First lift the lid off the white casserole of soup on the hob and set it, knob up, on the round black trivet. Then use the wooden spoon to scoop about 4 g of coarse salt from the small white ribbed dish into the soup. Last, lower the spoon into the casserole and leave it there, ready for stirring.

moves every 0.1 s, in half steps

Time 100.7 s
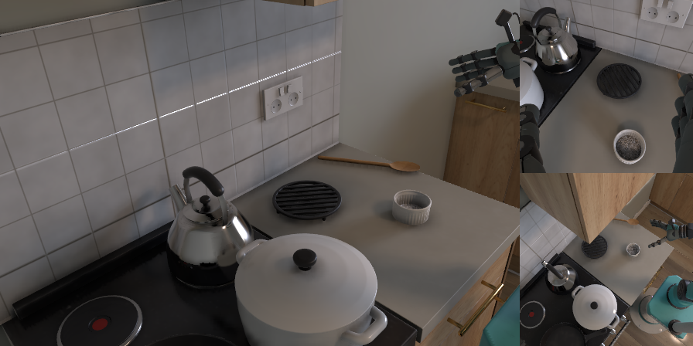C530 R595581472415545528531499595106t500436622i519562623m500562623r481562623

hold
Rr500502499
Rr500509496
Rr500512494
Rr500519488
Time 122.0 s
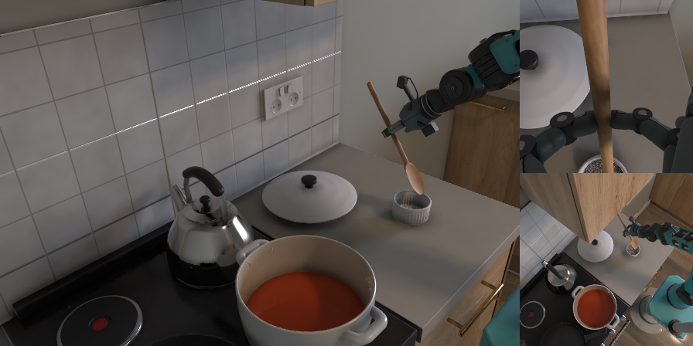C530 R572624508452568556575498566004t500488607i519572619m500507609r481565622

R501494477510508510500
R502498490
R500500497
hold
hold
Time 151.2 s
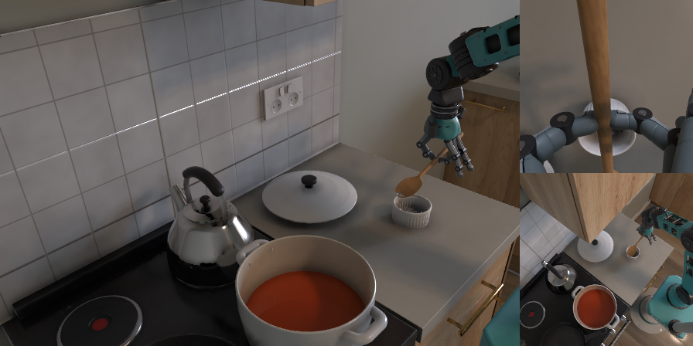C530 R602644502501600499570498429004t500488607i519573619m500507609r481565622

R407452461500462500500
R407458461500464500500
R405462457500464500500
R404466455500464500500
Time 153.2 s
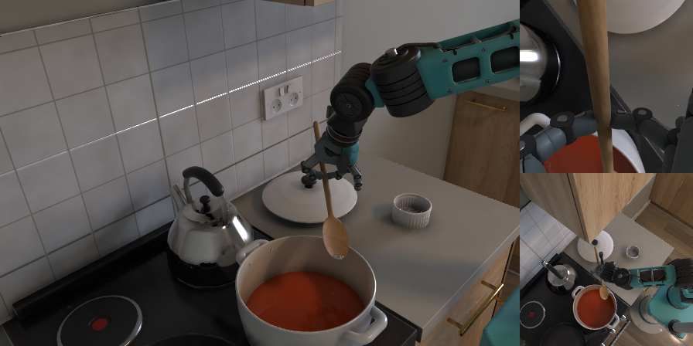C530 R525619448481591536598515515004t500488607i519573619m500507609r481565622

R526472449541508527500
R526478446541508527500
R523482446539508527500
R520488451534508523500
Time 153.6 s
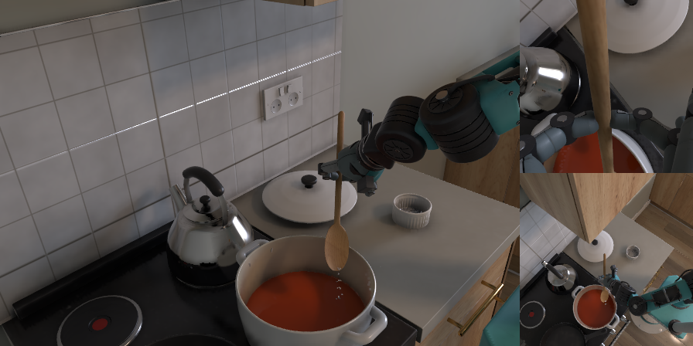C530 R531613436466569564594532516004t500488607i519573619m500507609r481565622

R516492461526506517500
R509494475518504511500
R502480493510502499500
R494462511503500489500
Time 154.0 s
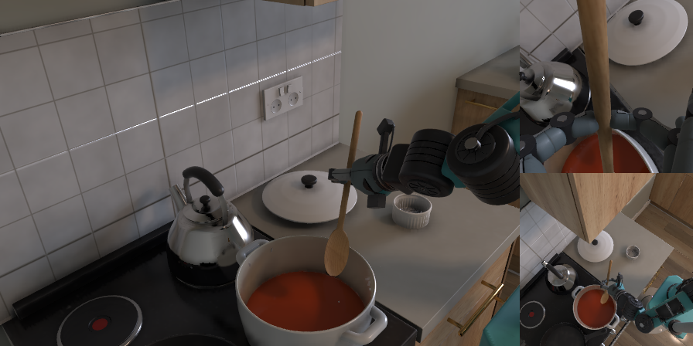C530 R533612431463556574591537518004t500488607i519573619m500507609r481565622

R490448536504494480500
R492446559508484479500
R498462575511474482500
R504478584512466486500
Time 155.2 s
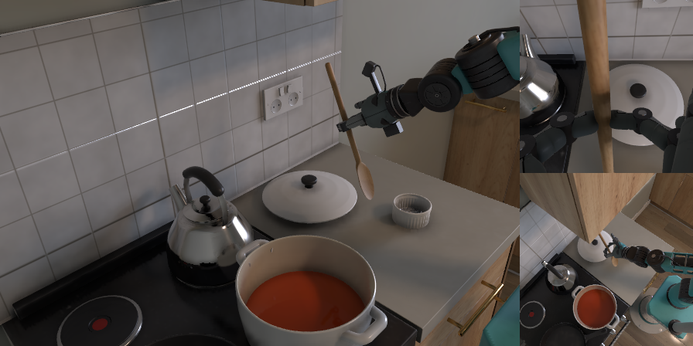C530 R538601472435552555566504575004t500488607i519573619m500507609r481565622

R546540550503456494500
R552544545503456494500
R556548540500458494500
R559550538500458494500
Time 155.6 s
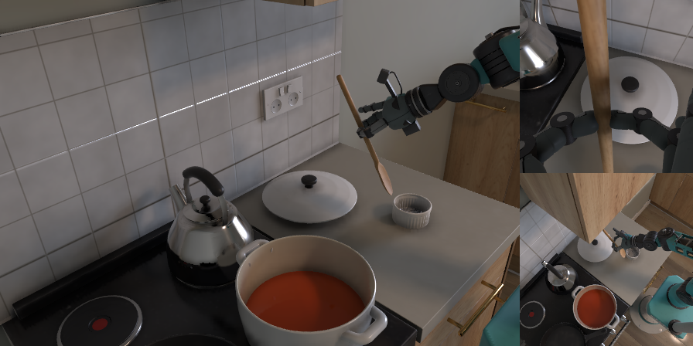C530 R550611483423555532537498593004t500488607i519573619m500507609r481565622

R560550532499460496500
R554546526500464497500
R542536519499474499500
R529526511499482499500
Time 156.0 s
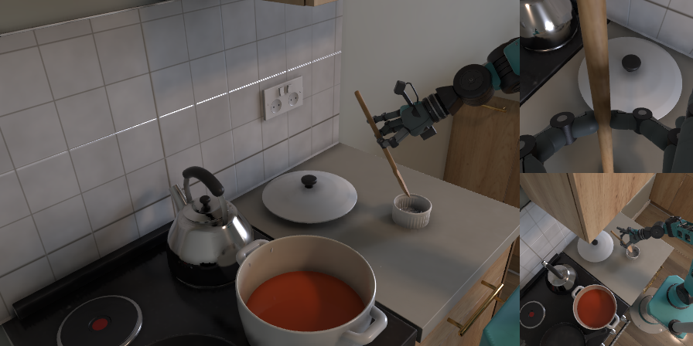C530 R561620488419557513513497599004t500488607i519573619m500507609r481565622

R515514505
hold
hold
hold
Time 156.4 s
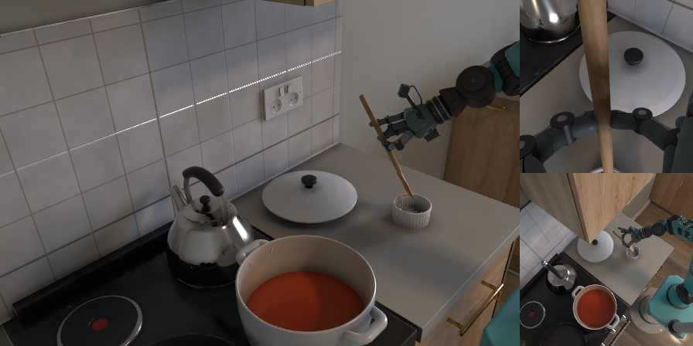C530 R563622489419557509510498600004t500488607i519573619m500507609r481565622

R496516501
R493536501
R491550502499502499500
R493552501
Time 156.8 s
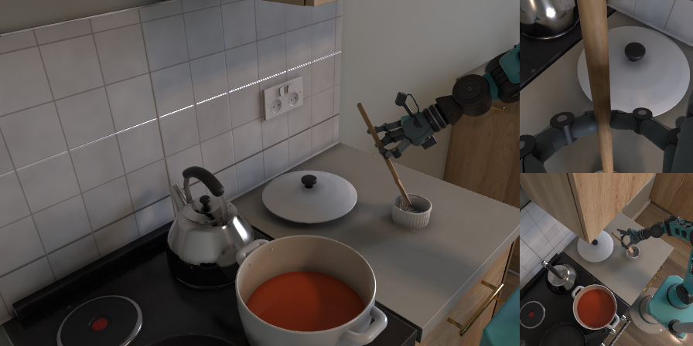C530 R562627489419557509510498599004t500488607i519573619m500507609r481565622

R496546501500502497500
R501536499
R512520495500500497500
R522508491
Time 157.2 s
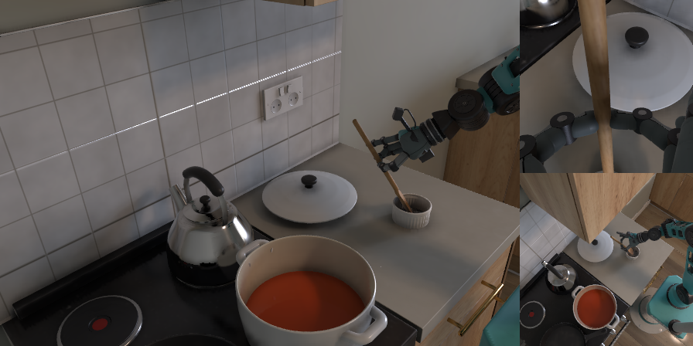C530 R562636489420559510511498599004t500488607i519573619m500507609r481565622

R533498489500500503500
R540494490500500508500
R541492492500500511500
R531494493501500510500
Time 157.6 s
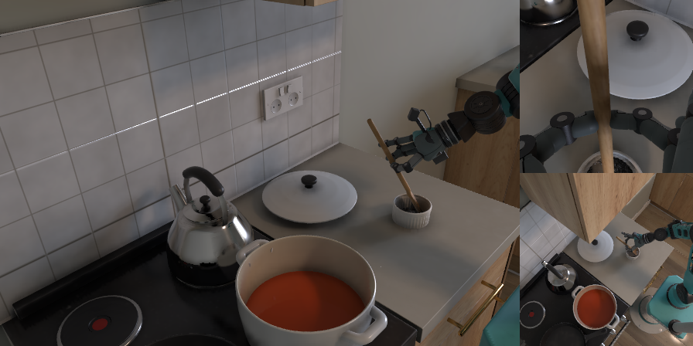C530 R570635487417555510511498599004t500488607i519573619m500507609r481565622

R506504497499500496500
R479518501497500479500
R465528503497498467500
R460532504499500463500
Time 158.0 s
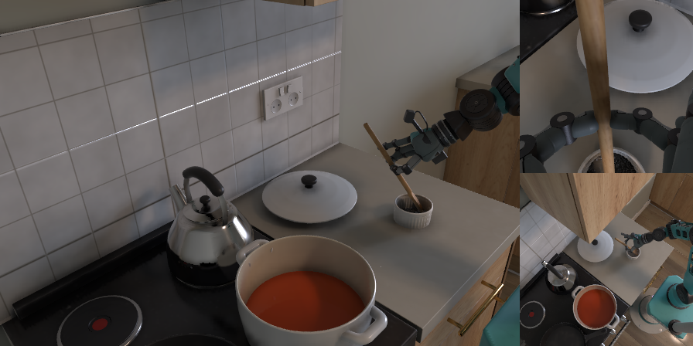C530 R568637487422561509511498599004t500488607i519573619m500507609r481565622

R462536506497500462500
R463536504497500462500
R467536503497500462500
R470534503499500463500
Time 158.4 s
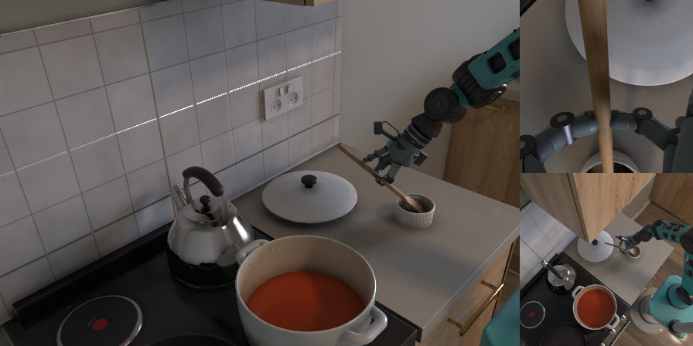C530 R560646488444582507510498600004t500488607i519573619m500507609r481565622

R480524502498502469500
R487514501498502474500
R492508500498500477500t500515491
R490504501500500476500
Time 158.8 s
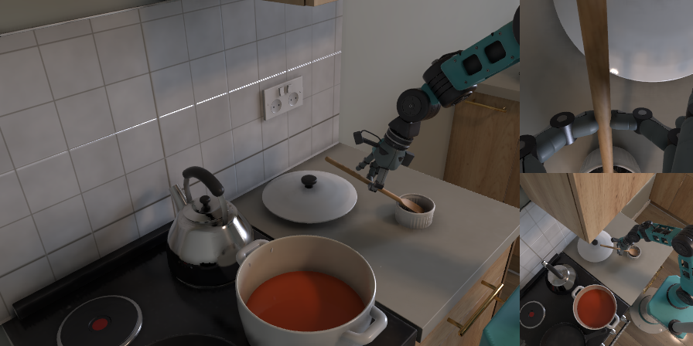C530 R557650488461592506510498599004t500488607i519573619m500507609r481565622

R490504501500500476500
R487506501498500477500
R486504502498500480500
R484496501499500484500
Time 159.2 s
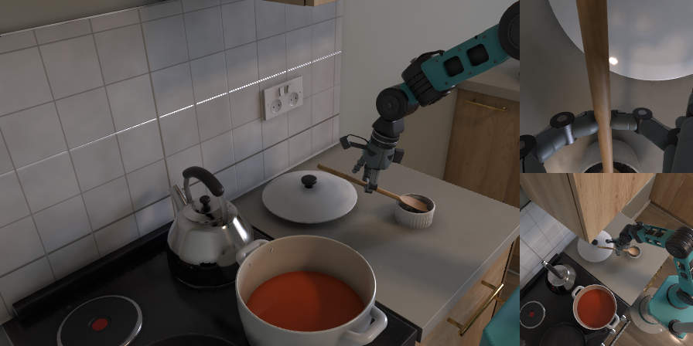C530 R555651488475597505509497600004t500488607i519573619m500507609r481565622

R484492501499500487500
R486490502499500490500
R489492502499500487500
R490494501499500487500
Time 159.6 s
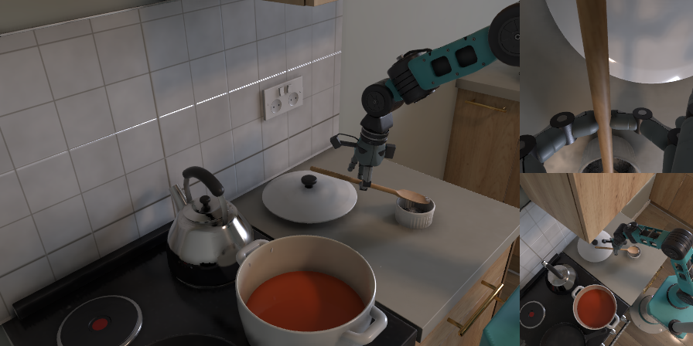C530 R552649488484599504509497600004t500488607i519573619m500507609r481565622

hold
R499498501500500497500
R500498500
hold
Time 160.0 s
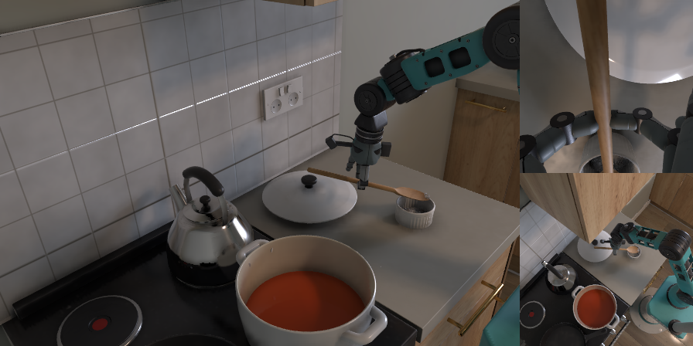C530 R551649488489599504509497600004t500488607i519573619m500507609r481565622

hold
hold
hold
hold
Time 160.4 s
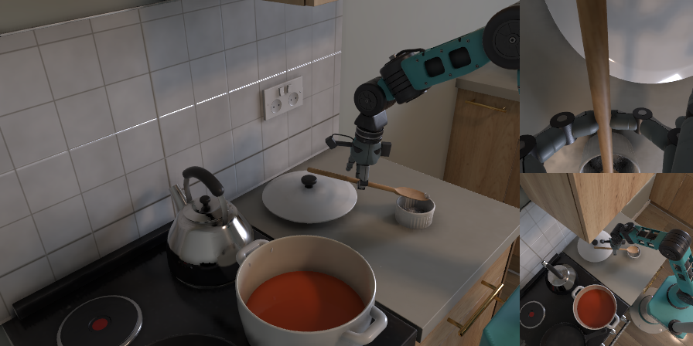C530 R551649488489599504509497600004t500488607i519573619m500507609r481565622

R497488497499500496500
R490474493499500493500
R474458472500498494500
R458448452501498499500
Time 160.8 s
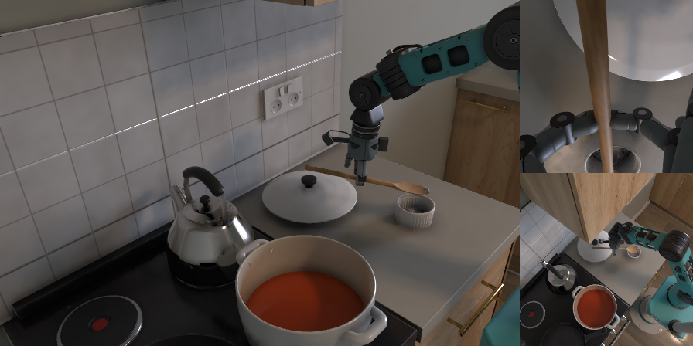C530 R549644486492600504509497600004t500488607i519573619m500507609r481565622

R447440437503498503500
R445438431501498504500
R442436428503496506500
R442438428503496506500
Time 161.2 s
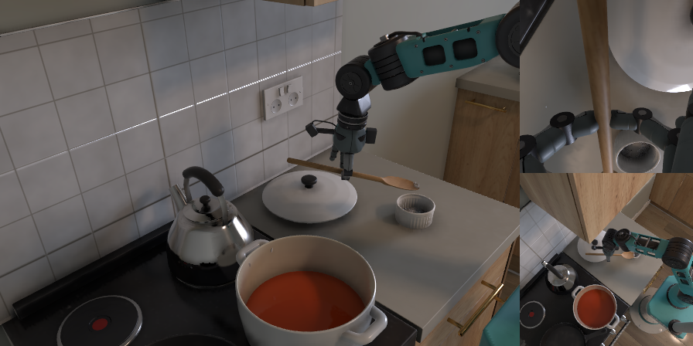C530 R537631472489599505507495600004t500488607i519573619m500507609r481565622

R441442427503496506500
R438448424501498507500
R435454421501498507500
R434462420501496507500
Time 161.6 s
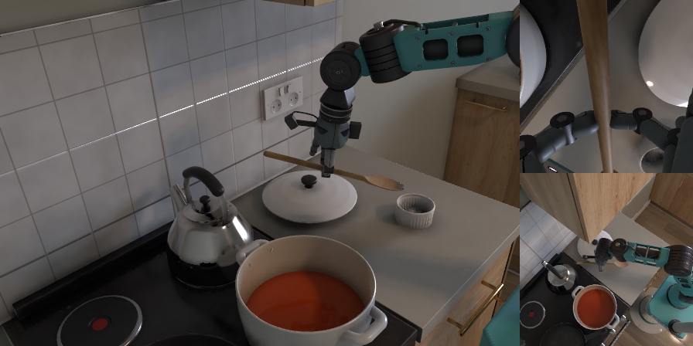C530 R524620456485599507505494600004t500488607i519573619m500507609r481565622

R432472418500496506500
R433482415498496507500
R431494414498498507500
R433504415500498508500
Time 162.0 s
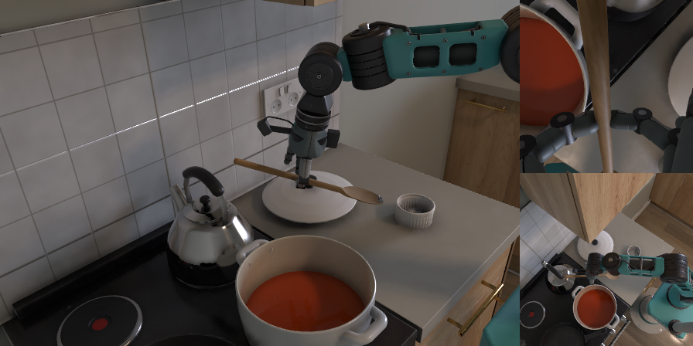C530 R510616438480598506503495600004t500488607i519573619m500507609r481565622

R431512417500496508500
R434512420500496508500
R442508423498496513500
R455498430498498521500
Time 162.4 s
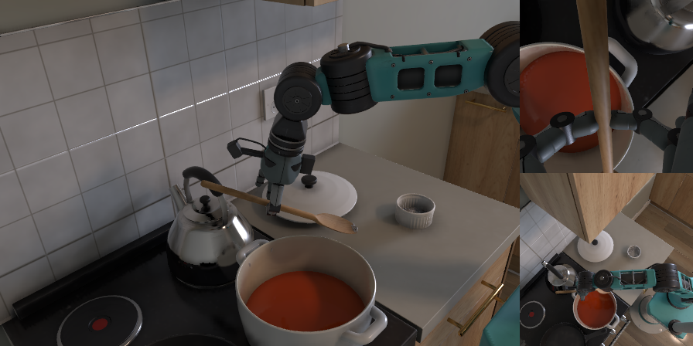C530 R496618421473596505501495600004t500488607i519573619m500507609r481565622

R482480451499498534500
R508468471500498544500
R530460483499500550500
R536466486499500550500
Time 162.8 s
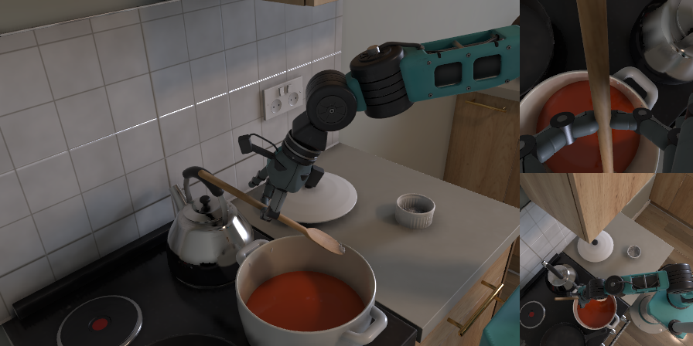C530 R495613414451587504501496600004t500488607i519573619m500507609r481565622

R543468488499498550500
R546472488499498550500
R551476488501500551500
R554484488501500551500
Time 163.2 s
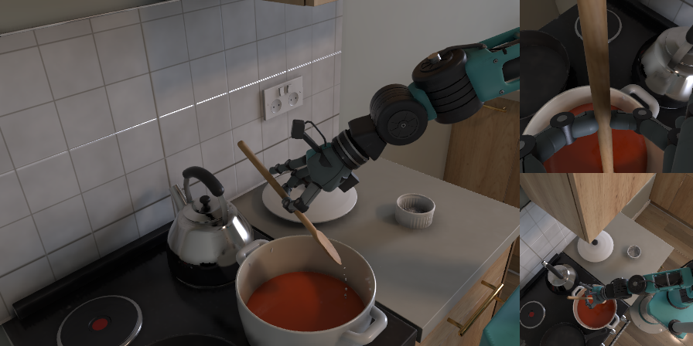C530 R505606411421561504502497600004t500488607i519573619m500507609r481565622

R551490488500498547500
R547494489500498541500
R536498492499500531500
R523496495499500520500
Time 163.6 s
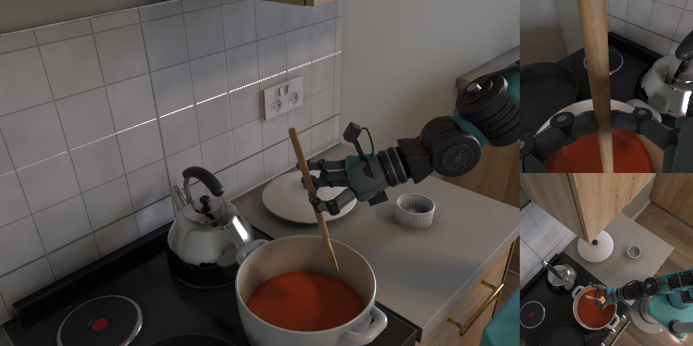C530 R514604408407537503502497600004t500488607i519573619m500507609r481565622

R503484503501500504500
R491470514502500490500
R495464530502496482500
R508464544502490479500
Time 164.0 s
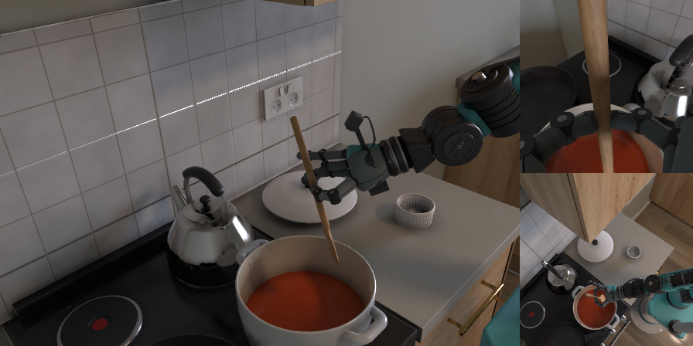C530 R514599411408538502501496600004t500488607i519573619m500507609r481565622

R529478558503484483500
R546494564506480489500
R557504567506476492500
R560506567505476493500
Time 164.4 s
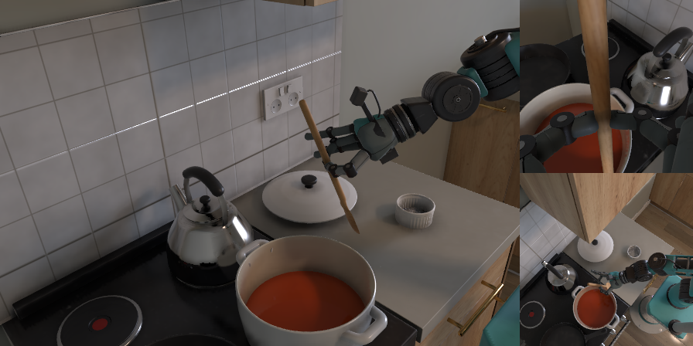C530 R521597422412546494490493599004t500488607i519573619m500507609r481565622

R560506567505476493500
R560510567505476493500
R561514569505476493500
R562522570502476493500
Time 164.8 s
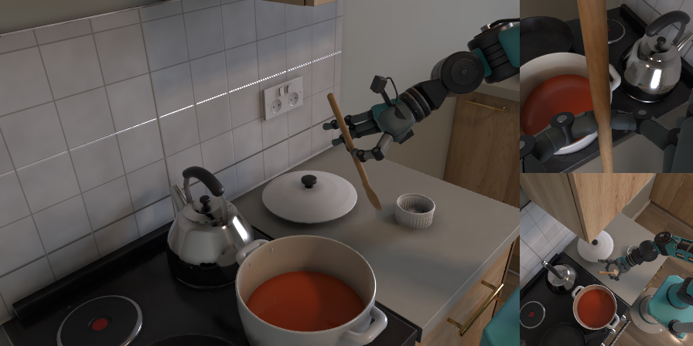C530 R534598436416551481472490596004t500488607i519573619m500507609r481565622

R562528570500476494500
R562534570499476493500
R561538569499476493500
R561544569497476494500
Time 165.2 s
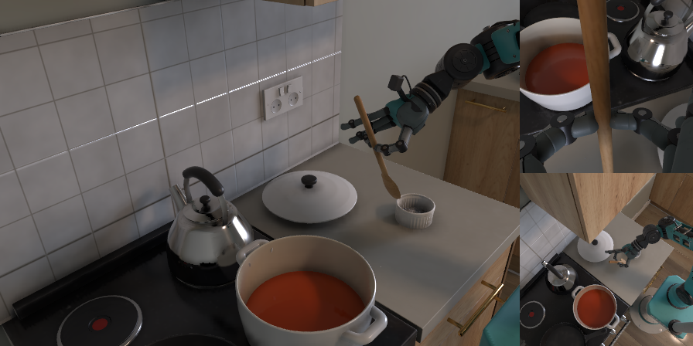C530 R550606452424556466454491588004t500488607i519573619m500507609r481565622

R561548569497476494500
R560552567497476494500
R554552564495478494500
R547548557495482494500
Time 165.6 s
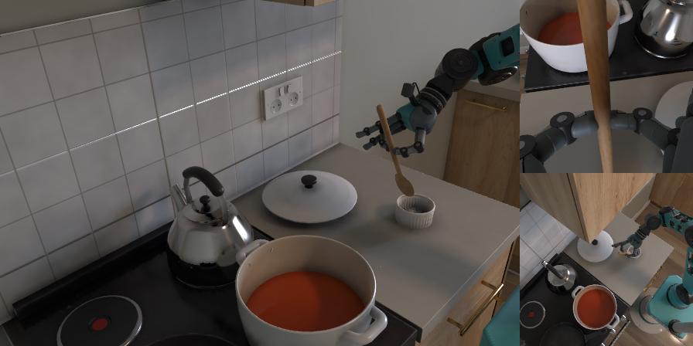C530 R561615464432558454441495581004t500488607i519573619m500507609r481565622

R535536541496486496500
R523524525499490499500
R511514512
R504504504
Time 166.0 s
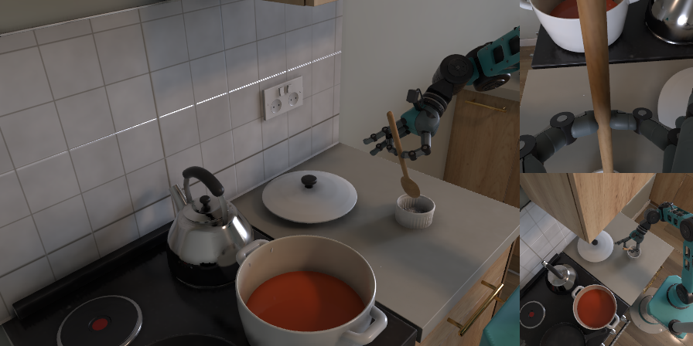C530 R568622472438558447434498575004t500488607i519573619m500507609r481565622

hold
hold
R497518497
R496536496
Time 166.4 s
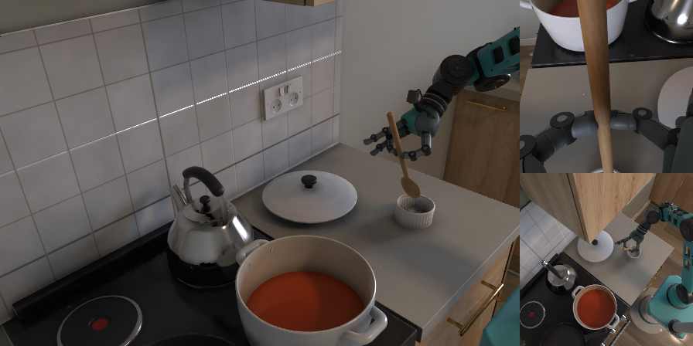C530 R568623472438558447434497575004t500488607i519573619m500507609r481565622

R496548496
R499550496501500499500
R500544497
R501536499
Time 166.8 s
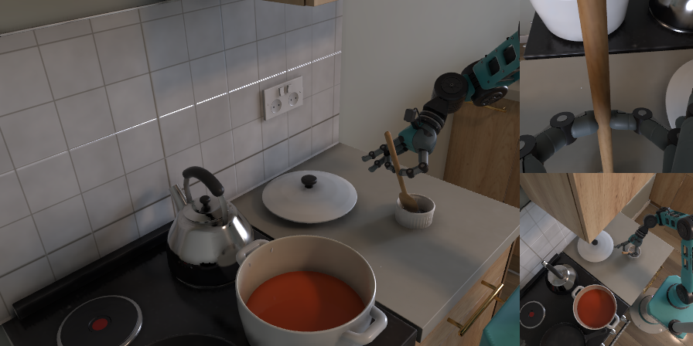C530 R567633471438558447434498575004t500488607i519573619m500507609r481565622

R510522505503500497500
R519510509
R529500517499500501500
R534494523494500505500
